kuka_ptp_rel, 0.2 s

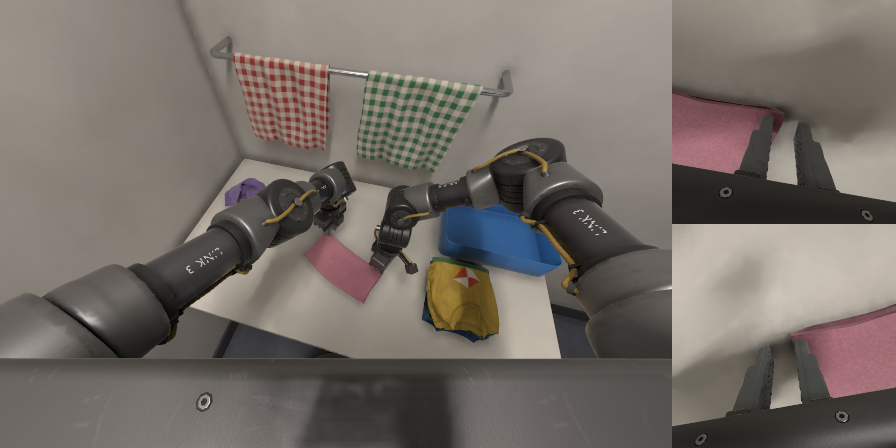R joints 76 15 -124 90 -53 -14 115, 455 -148 24, 0 0 -100, -77 64 -1, 22. L joints 68 -22 -142 17 -52 31 19, 593 19 24, 0 1 -100, 77 -64 0, 22. Torso joints 855. Base. Head 0 56. Camera 121 0 759, 56 0 -83, 0 -100 0

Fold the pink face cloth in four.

R: PTP_REL {A1 0.11, A2 0.06, A3 0.03, A4 0.09, A5 -0.06, A6 0.05, A7 0.02}
L: PTP_REL {A1 0.13, A2 0.07, A3 0.46, A4 0.16, A5 -0.27, A6 -0.32, A7 -0.26}
